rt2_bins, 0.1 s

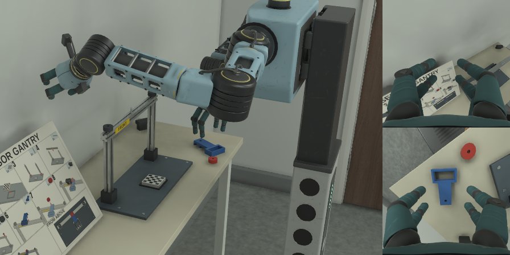R 284 -176 80, 0 0 -100, 52 85 0, 74, tips 19 -45 131, 19 45 131, -19 45 131, -19 -45 131. L 484 439 400, 69 -42 -58, -52 -85 0, 38, tips 18 27 131, 19 -27 131, -19 -27 131, -19 27 131. Base. Camera -283 1666 924, 30 -87 -40, -94 -34 4

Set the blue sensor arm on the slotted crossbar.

0 128 128 127 128 128 128 85 128 128 128 128 128 128 128 128 128 128 128 128 128 128 128 128 128 128 168 128 128 128 128 128 128 128 128 128 128 128 128 128 128 128
